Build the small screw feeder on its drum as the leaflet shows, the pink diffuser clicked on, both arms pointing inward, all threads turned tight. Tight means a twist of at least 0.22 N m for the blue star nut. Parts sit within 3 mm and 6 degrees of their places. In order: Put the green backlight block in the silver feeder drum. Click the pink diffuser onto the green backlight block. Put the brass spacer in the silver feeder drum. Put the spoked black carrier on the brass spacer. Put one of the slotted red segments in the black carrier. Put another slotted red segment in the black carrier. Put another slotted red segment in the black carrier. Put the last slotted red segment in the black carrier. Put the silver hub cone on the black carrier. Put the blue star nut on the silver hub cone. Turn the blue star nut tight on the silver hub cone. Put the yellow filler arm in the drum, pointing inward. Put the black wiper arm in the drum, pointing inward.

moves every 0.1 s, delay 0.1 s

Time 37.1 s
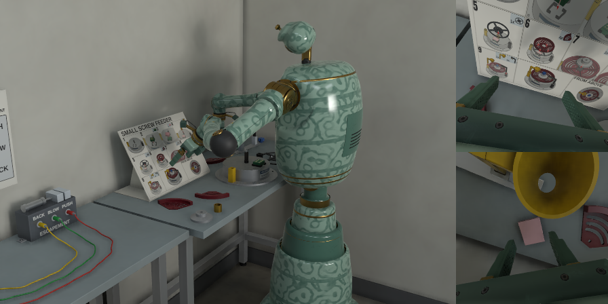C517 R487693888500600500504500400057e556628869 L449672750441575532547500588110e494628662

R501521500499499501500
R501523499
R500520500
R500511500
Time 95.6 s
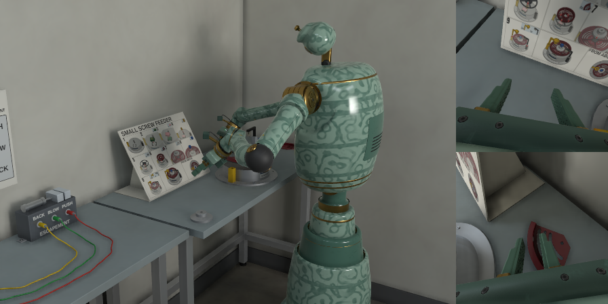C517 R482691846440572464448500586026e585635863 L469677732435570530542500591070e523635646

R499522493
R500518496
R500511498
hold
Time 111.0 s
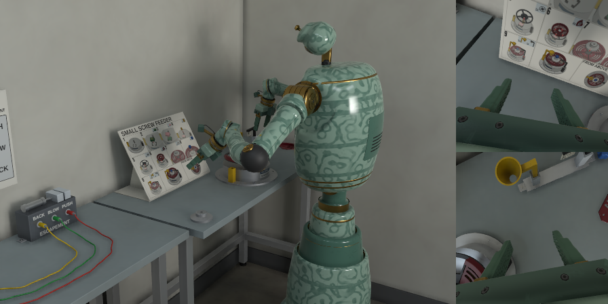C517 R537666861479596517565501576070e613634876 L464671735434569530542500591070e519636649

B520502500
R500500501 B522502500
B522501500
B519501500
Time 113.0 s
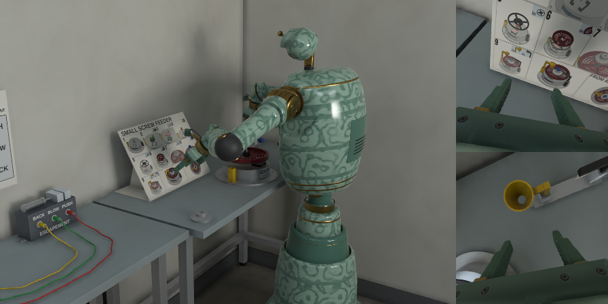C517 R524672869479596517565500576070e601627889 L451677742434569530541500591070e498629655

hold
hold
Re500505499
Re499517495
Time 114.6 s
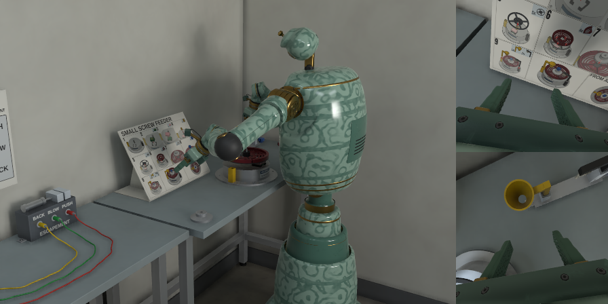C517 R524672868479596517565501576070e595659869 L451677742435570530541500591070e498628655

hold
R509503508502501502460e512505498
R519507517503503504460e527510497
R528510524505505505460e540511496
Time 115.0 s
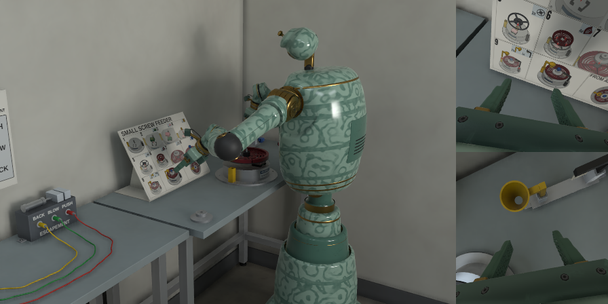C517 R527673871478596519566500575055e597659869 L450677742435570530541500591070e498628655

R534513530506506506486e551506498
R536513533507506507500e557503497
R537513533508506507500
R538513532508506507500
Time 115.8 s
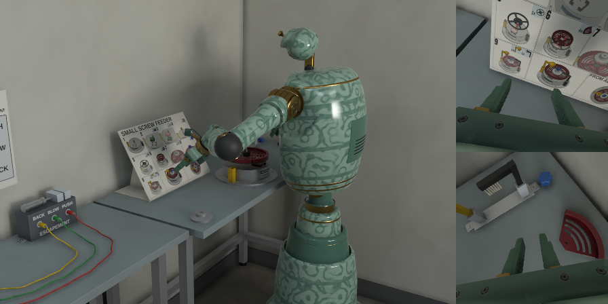C517 R559684897465583543579501561026e642663858 L451677742434569530542500591070e498628655

R547511517509507506500e543496457
R548511515508507506500e538495454
R547510512508506505500e532493454
R540508509507505504500
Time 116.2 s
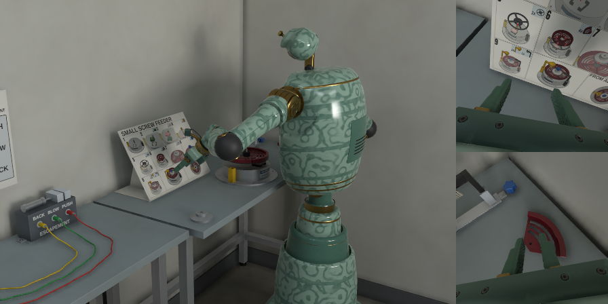C517 R580688904463574557584501554026e661661841 L451677742434569530542500591070e498628655

R530505506506505503500
R517503503
hold
hold
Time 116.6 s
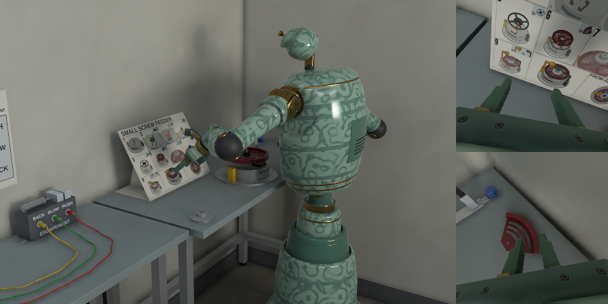C517 R591690906464568564587500550026e669658828 L451677742434569530541500591070e498628655

hold
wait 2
R499500500
hold
R499500500
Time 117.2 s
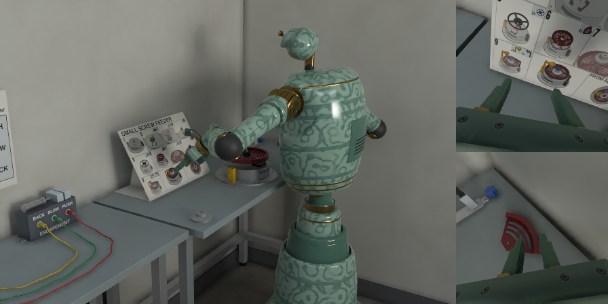C517 R591690906464568564587500549026e668658828 L451677742434569530541500591070e498628655

hold
hold
hold
R499510507500499500500
R497520512
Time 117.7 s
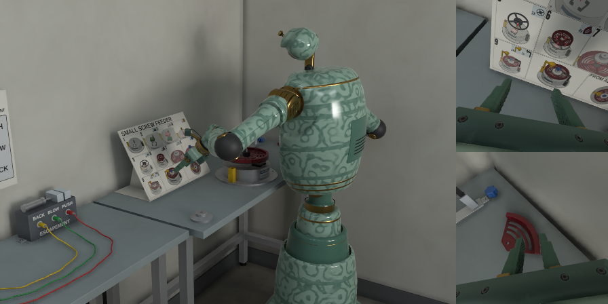C517 R590691907464568563587500550026e668658828 L451677742434569530541500591070e498628655

R497524511500499500500e492508502
R498521506500499501500
R500512502
hold
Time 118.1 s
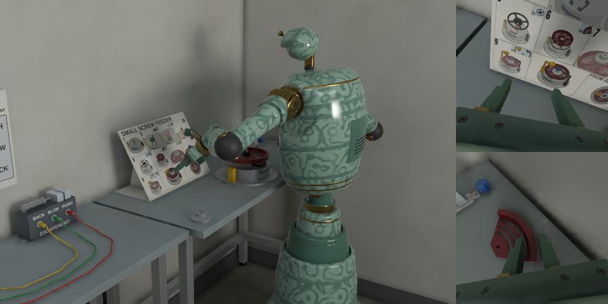C517 R589700911462568563586501551026e665661830 L451677742434570530541500591070e498628655

hold
R500500500500500500474
hold
hold
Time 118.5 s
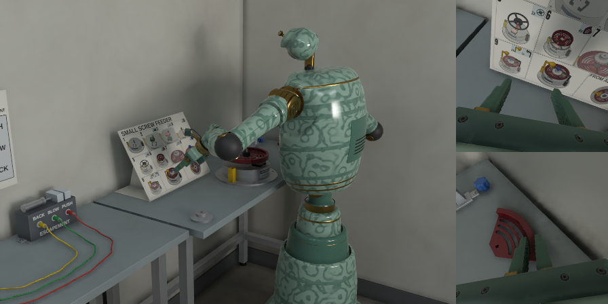C517 R589701911462568563586501551012e665661830 L451677742434569530541500591070e498628655

hold
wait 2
R498487499500499500500
R494475496500498500500
R481473488500492500500e503492513
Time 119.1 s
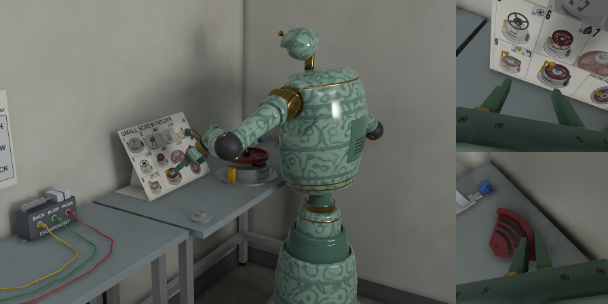C517 R588697911462568563586500552012e666660830 L451677742434569530541500591070e498628655

R466475479500486500500e500493519
R457480474500483500500e496495523
R455485471500482500500e493495526
R455486470499481501500e490495528
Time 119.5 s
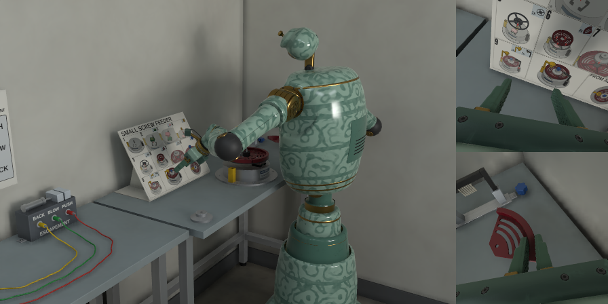C517 R573687901450568554573500568012e666657838 L451677742434569530541500591070e498628655

R456486469499481501500e487495529
R457485467500481501500e484495530
R459485465500480501500e482495529
R462486463499480500500e479496528
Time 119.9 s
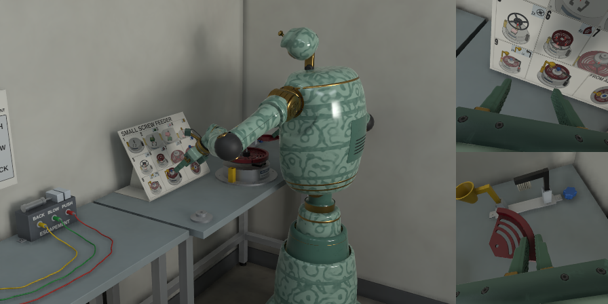C517 R554681887437568538551500586012e660655850 L451677742434570530541500591070e498628655

R464485461499481500500e476497527
R466485458500481501500e474499524
R468484456500481501500e471502521
R469484455499481501500e466505518
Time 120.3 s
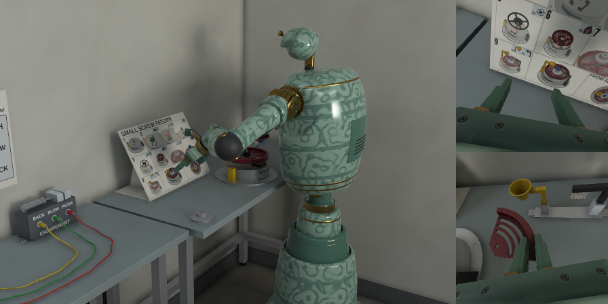C517 R539675870429568519525500597012e650655862 L451677742434570529541500591070e498628655

R470484455499481500500e462507514
R470484455499481500500e458509510
R470484454499480501500e454510507
R471484454499480501500e452510505
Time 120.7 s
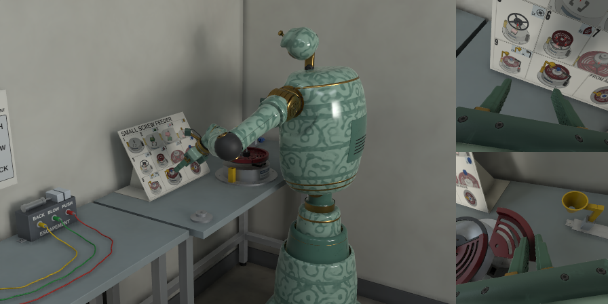C517 R526669851427568498498500600012e633658868 L451677742434569529541500591070e498628655

R471484454499481500500e449508502
R471484454499481500500e447505499
R472487455500481501500e450503495
R474498458500482501500e459505490
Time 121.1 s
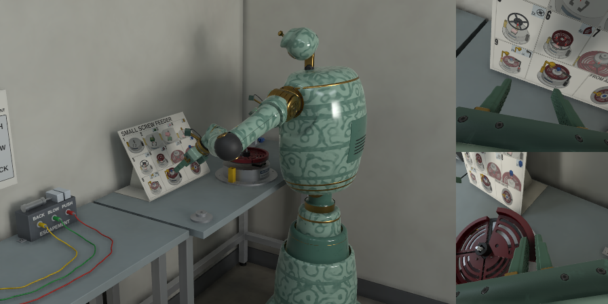C517 R513663831431568477469500595012e611661869 L451677742434569529541500591070e498628655

R479510464499483500500e471508485
R488519478499488500500
R495522491499494501500
R499515497
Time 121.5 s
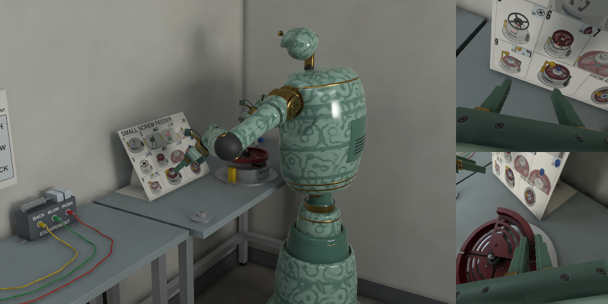C517 R506668819437569463450501587012e599664864 L451677742434570530541500591070e498628655

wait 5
R501499500
hold
hold
hold
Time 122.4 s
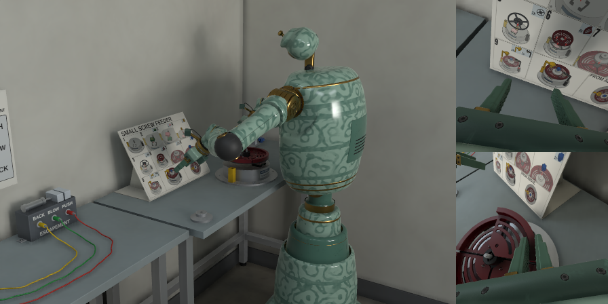C517 R506670819437568463450501586012e600666863 L451677742434569530541500591070e498628655

R500500501
R500502502
R500504503501500500500
R500505503
R500505501
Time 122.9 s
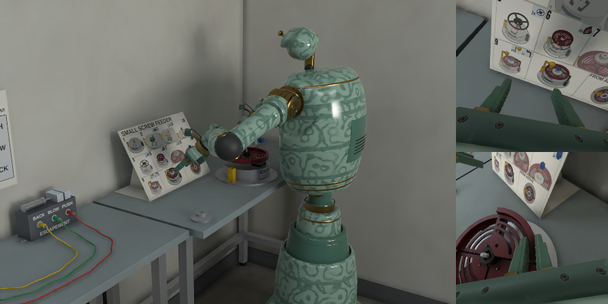C517 R505672820437568463450500586012e601666863 L451677742434569530541500591070e498628655

R500504500
R500505500
R501505500
R501505500
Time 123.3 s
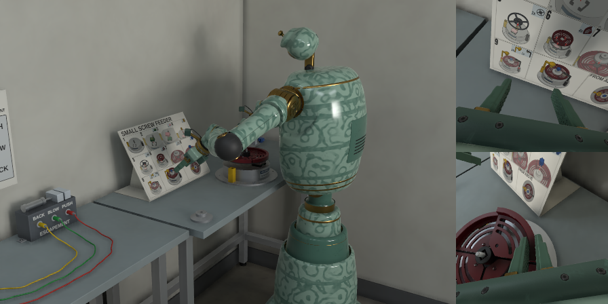C517 R505674820437568463450500586012e602667862 L451677742434569530541500591070e498628655

R501505500
R500505500
R500505500
R500505499
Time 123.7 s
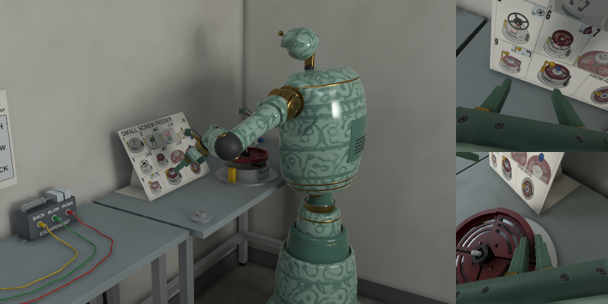C517 R505677820437568463450500586012e603667861 L451677742434569530541500591070e498628655

R501504500
R501503500
Re501503496
hold
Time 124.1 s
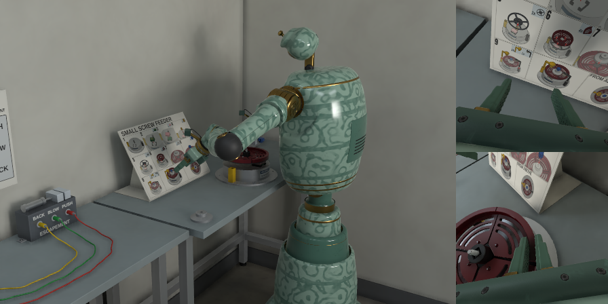C517 R505678820437568463450500586012e604668861 L451677742434569530541500591070e498628655

hold
hold
hold
R500500500500500500510 L505502488500501500487
R500500500500500500509 L510504476
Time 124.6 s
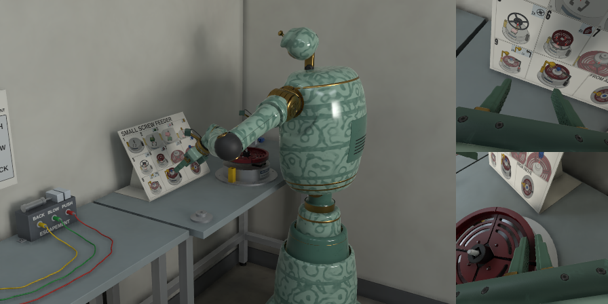C517 R505678820437568463450500586017e604669860 L451677741435569530542500591070e498628655

L514506465500502501500
L517508459500503501500
L518509457500504500500
R501497501 L519509456500503500500
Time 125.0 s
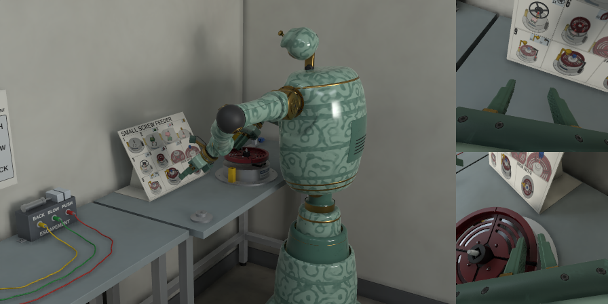C517 R505678820437568463450500586021e604669860 L457680725435569532545501589057e500604649

R501486502500501500500 L519509454500503500500
R503477505500503500500 L519508454500503500500
R509479517500509500500 L518509454500503500500
R515487529501515500500e519495510 L518509455500503500500
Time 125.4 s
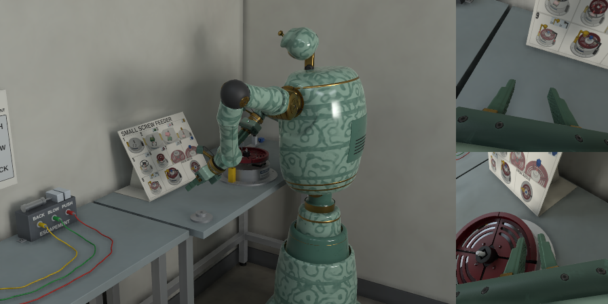C517 R506672822435568465453500588021e603667862 L465684705436569535549500587057e504584650

R518495535501517500500e527498506 L518509456500503500500e514492495
R518502536500518500540e530498503 L518509458500503500500e511496495
R519504536500519500540e531497501 L515507464500503500500
R519505536500519499537e530497500 L512505473500502500500
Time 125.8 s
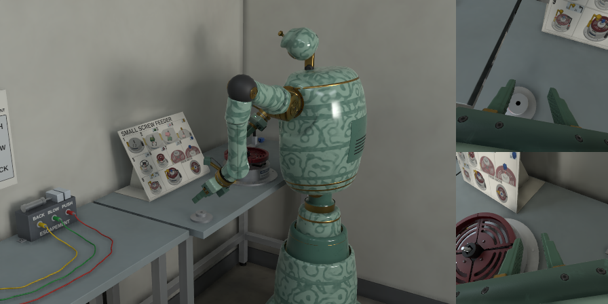C517 R514671837429568484478500597048e614665866 L473688686438569538552500585057e509580649

R519505537500519499500e528496499 L506503486500501500500
R520505537500519499500e527496498 L502501495
R520505537501519500500e525496498
R520505537501519500500e523496497
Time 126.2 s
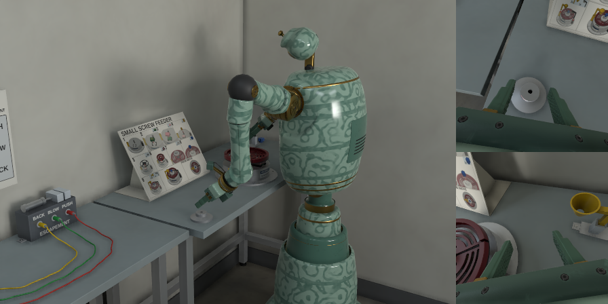C517 R523672853427569504506501600069e627663865 L475689680439568539554500584057e510580648

R521505537500519499500e521496495
R521504537500519499500e519497494
R521505537501519499500e517498494
R521505536501519499500e514499494
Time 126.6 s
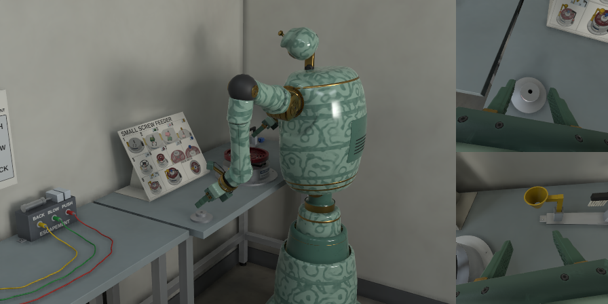C517 R532674869432569524533501594069e636661864 L475689680438568539554500584057e510580648

R522505536500519500500e512500493
R522505535500519500500e510502493
R519504531500517499500e506502494
R515503524500513499500e503502495
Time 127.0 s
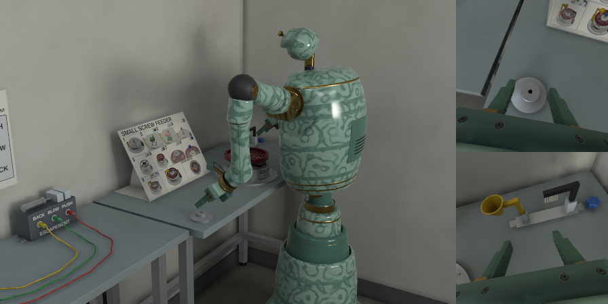C517 R541676884441569541558501582069e642661861 L475689681438568539554500584057e510580648

R508502513
R503501504
R501500501501501500500
L500500500
